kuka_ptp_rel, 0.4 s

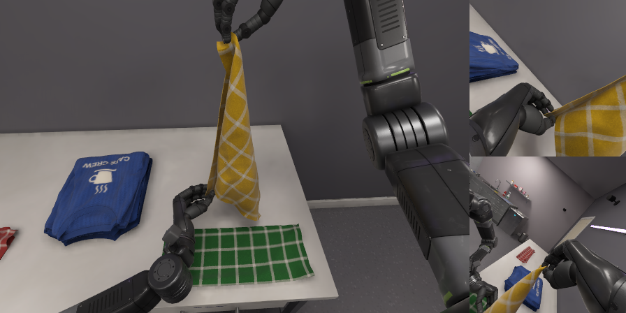R joints 84 13 -25 70 108 -97 -33, 453 -20 1377, -9 49 -87, -15 85 50, 0, tips 15 46 121, 21 56 124, 4 55 123, -13 53 122, -27 55 109. L joints 14 33 -62 122 129 62 -17, 423 50 1007, 70 -70 -14, -70 -71 0, 7, tips 15 -35 124, 21 -58 125, 4 -56 125, -12 -56 122, -28 -58 109. Torso joints 390. Base. Head -3 45. Camera 73 -4 1485, 71 -4 -70, -5 -100 0

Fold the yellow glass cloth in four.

R: PTP_REL {A1 0.01, A2 -0.02, A3 -0.01, A4 -0.08, A5 -0.01, A6 -0.01, A7 -0.05}
L: PTP_REL {A1 -0.09, A2 -0.21, A3 -0.11, A4 -0.02, A5 -0.17, A6 0.12, A7 -0.08}
L: GRIP(0.0)
L: SET_thumb({thumb_x 0.4, thumb_y -4.7, thumb_z 0.0})
L: SET_index({index_x 0.0, index_y 5.9, index_z 0.2})
L: SET_middle({middle_x 0.0, middle_y 6.3, middle_z 0.2})
L: SET_ring({ring_x -0.1, ring_y 6.1, ring_z 0.1})
L: SET_little({little_x -0.3, little_y 5.4, little_z 0.1})
